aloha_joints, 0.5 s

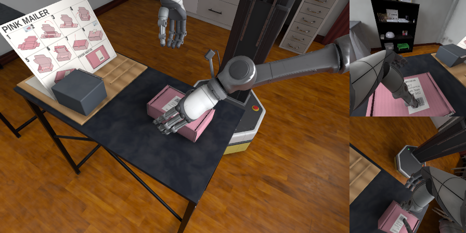R joints 100 54 -126 128 87 -34 -99, 513 -171 911, 51 19 -84, -86 6 -51, 43, tips 14 21 134, 25 80 135, 7 80 135, -11 81 131. L joints 54 30 -87 79 9 -23 121, 684 -44 809, -3 -62 -78, -100 4 1, 104, tips 8 13 132, 25 -114 134, 6 -114 135, -11 -115 131. Torso joints 781. Base. Camera 1060 160 1308, -57 -28 -78, -52 85 7
[0.937, 0.530, -1.524, 1.377, 0.151, -0.400, 2.107, 1.00, 0.008, 0.013, 0.132, 0.025, -0.114, 0.134, 0.006, -0.114, 0.135, -0.011, -0.115, 0.131, 1.741, 0.944, -2.196, 2.230, 1.517, -0.596, -1.736, 0.41, 0.014, 0.021, 0.134, 0.025, 0.080, 0.135, 0.007, 0.080, 0.135, -0.011, 0.081, 0.131, 0.781, 0.000, 0.000, 0.000]

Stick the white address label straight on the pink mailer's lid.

[0.931, 0.469, -1.508, 1.345, 0.144, -0.431, 2.093, 1.00, 0.008, 0.011, 0.132, 0.025, -0.114, 0.134, 0.006, -0.114, 0.135, -0.011, -0.115, 0.131, 1.741, 0.943, -2.196, 2.230, 1.518, -0.596, -1.735, 0.41, 0.014, 0.022, 0.134, 0.025, 0.080, 0.135, 0.007, 0.080, 0.135, -0.011, 0.080, 0.131, 0.781, 0.000, 0.000, 0.000]
